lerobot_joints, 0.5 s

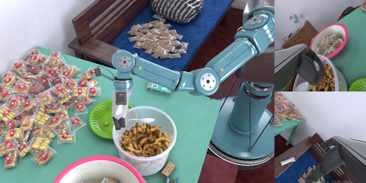R joints 111 8 -77 88 61 -96 75, 567 25 281, 0 0 -100, 100 0 0, 96, tips 15 -12 123, 21 106 124, 4 106 125. L joints 66 62 -18 63 15 -113 79, 451 702 190, 0 -1 -100, 39 -92 1, 0, tips 20 -38 106, 20 -50 106, 7 -45 62. Torso joints 208. Camera 160 1269 1085, 25 -61 -75, -93 -38 1
{"right_j1.pos": 110.8, "right_j2.pos": 7.6, "right_j3.pos": -77.2, "right_j4.pos": 87.7, "right_j5.pos": 61.0, "right_j6.pos": -96.4, "right_j7.pos": 75.2, "right_grip.pos": 100, "right_thumb_x.pos": 15.0, "right_thumb_y.pos": -12.0, "right_thumb_z.pos": 123.1, "right_index_x.pos": 21.2, "right_index_y.pos": 105.6, "right_index_z.pos": 124.3, "right_middle_x.pos": 4.0, "right_middle_y.pos": 106.3, "right_middle_z.pos": 125.3, "left_j1.pos": 66.0, "left_j2.pos": 61.8, "left_j3.pos": -18.0, "left_j4.pos": 63.0, "left_j5.pos": 15.0, "left_j6.pos": -112.6, "left_j7.pos": 79.5, "left_grip.pos": 0, "left_thumb_x.pos": 20.3, "left_thumb_y.pos": -38.5, "left_thumb_z.pos": 106.4, "left_index_x.pos": 19.6, "left_index_y.pos": -49.8, "left_index_z.pos": 106.4, "left_middle_x.pos": 6.9, "left_middle_y.pos": -45.4, "left_middle_z.pos": 62.4, "t1.pos": 208.0}

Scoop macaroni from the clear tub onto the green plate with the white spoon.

{"right_j1.pos": 111.0, "right_j2.pos": 7.6, "right_j3.pos": -77.2, "right_j4.pos": 87.7, "right_j5.pos": 61.1, "right_j6.pos": -96.5, "right_j7.pos": 75.2, "right_grip.pos": 100, "right_thumb_x.pos": 15.0, "right_thumb_y.pos": -12.0, "right_thumb_z.pos": 123.1, "right_index_x.pos": 21.2, "right_index_y.pos": 105.6, "right_index_z.pos": 124.3, "right_middle_x.pos": 4.0, "right_middle_y.pos": 106.3, "right_middle_z.pos": 125.3, "left_j1.pos": 52.5, "left_j2.pos": 77.6, "left_j3.pos": -23.1, "left_j4.pos": 93.8, "left_j5.pos": 42.2, "left_j6.pos": -113.7, "left_j7.pos": 85.5, "left_grip.pos": 0, "left_thumb_x.pos": 20.5, "left_thumb_y.pos": -56.5, "left_thumb_z.pos": 91.8, "left_index_x.pos": 22.8, "left_index_y.pos": -36.3, "left_index_z.pos": 97.8, "left_middle_x.pos": 6.9, "left_middle_y.pos": -45.5, "left_middle_z.pos": 62.4, "t1.pos": 207.0}
